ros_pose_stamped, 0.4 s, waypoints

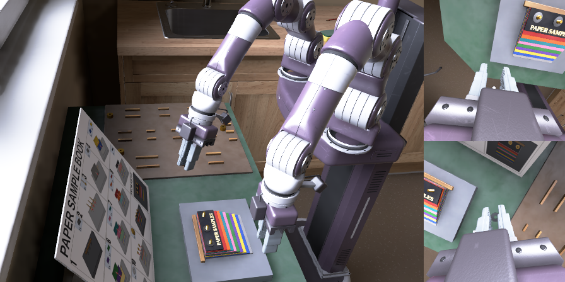R 486 158 902, 27 19 -94, 60 -80 1, 16. L 361 456 935, 0 0 -100, 0 -100 0, 28. Base. Camera 623 941 1555, -20 -79 -59, -98 19 8
right_pose: {position: {x: 0.4861, y: 0.1577, z: 0.9025}, orientation: {x: -0.935, y: -0.314, z: -0.159, w: 0.050}}
right_gripper: {position: 0.0162}
left_pose: {position: {x: 0.3611, y: 0.4560, z: 0.9346}, orientation: {x: -1.000, y: 0.000, z: -0.001, w: 0.001}}
left_gripper: {position: 0.0276}
base: {forward: 0.0000, left: 0.0000, turn_left: 0.000}

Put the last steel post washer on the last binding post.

right_pose: {position: {x: 0.4705, y: 0.2599, z: 0.9110}, orientation: {x: -0.929, y: -0.330, z: -0.160, w: 0.057}}
right_gripper: {position: 0.0122}
left_pose: {position: {x: 0.3611, y: 0.4559, z: 0.9346}, orientation: {x: -1.000, y: 0.000, z: -0.001, w: 0.001}}
base: {forward: 0.0002, left: 0.0000, turn_left: 0.000}
